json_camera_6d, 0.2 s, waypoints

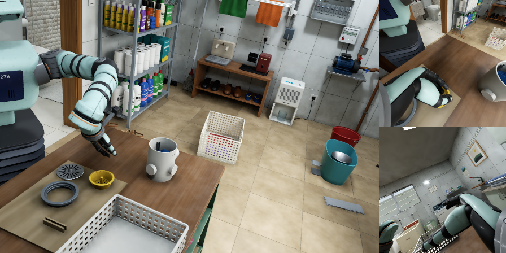R -631 28 693, 90 1 43, 42 20 -89, 81, tips 13 -10 103, 18 89 104, 3 90 105. L -252 83 1008, 50 70 52, 71 2 -71, 12, tips 13 -27 104, 18 -51 105, 3 -52 105. Base. Camera 726, 16 -87 -47
{"right": {"position": [-0.631, 0.028, 0.693], "rotation": [0.095, -0.979, -0.180, 0.416, 0.204, -0.886], "gripper": 0.081, "thumb": [0.013, -0.010, 0.103], "index": [0.018, 0.089, 0.104], "middle": [0.003, 0.090, 0.105]}, "left": {"position": [-0.252, 0.083, 1.008], "rotation": [0.502, -0.716, 0.485, 0.708, 0.018, -0.706], "gripper": 0.012, "thumb": [0.013, -0.027, 0.104], "index": [0.018, -0.051, 0.105], "middle": [0.003, -0.052, 0.105]}, "base": [0.000, 0.000, 0.000]}

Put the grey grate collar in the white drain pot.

{"right": {"position": [-0.631, 0.028, 0.693], "rotation": [0.095, -0.979, -0.179, 0.416, 0.202, -0.886], "gripper": 0.081, "thumb": [0.013, -0.010, 0.103], "index": [0.018, 0.089, 0.104], "middle": [0.003, 0.090, 0.105]}, "left": {"position": [-0.276, 0.098, 0.999], "rotation": [0.668, -0.662, 0.340, 0.542, 0.120, -0.832], "gripper": 0.012, "thumb": [0.012, -0.026, 0.104], "index": [0.018, -0.051, 0.105], "middle": [0.003, -0.051, 0.105]}, "base": [0.000, 0.000, 0.000]}
